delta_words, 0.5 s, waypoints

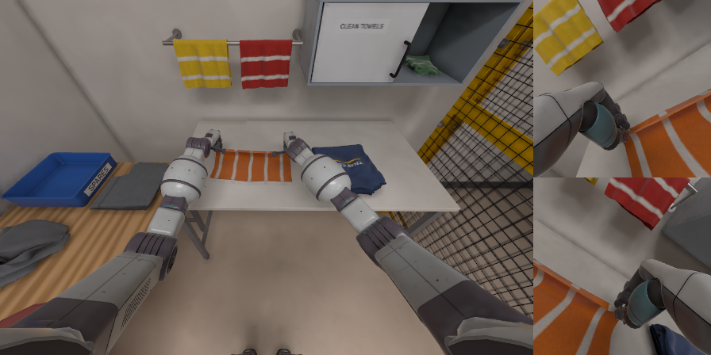R 112 665 809, 0 91 41, 1 -41 91, 0, tips 21 41 153, 31 60 154, 5 59 153. L -263 664 827, 0 91 41, 0 41 -91, 0, tips 20 -44 153, 31 -61 154, 8 -61 154. Base. Head 0 48. Camera 760, 0 74 67, 100 0 0

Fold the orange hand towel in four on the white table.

R left 1 down 11 near 46 tipaway 2t504534486i497479490m502492495 L down 10 near 42 tipaway 2t505468487i497522489m499511494
